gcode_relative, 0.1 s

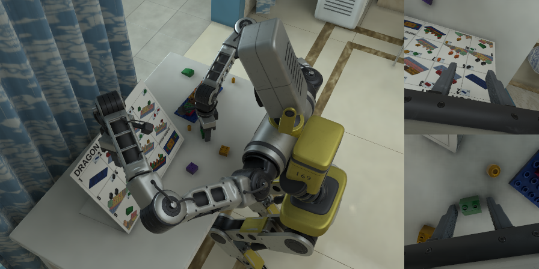R 342 -57 15, 0 0 -100, 71 -71 0, 53. L 400 320 301, -1 0 -100, -13 99 0, 53. Base. Camera -128 811 1274, 30 -54 -79, -88 -48 0

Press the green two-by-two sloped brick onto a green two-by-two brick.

G4 P0
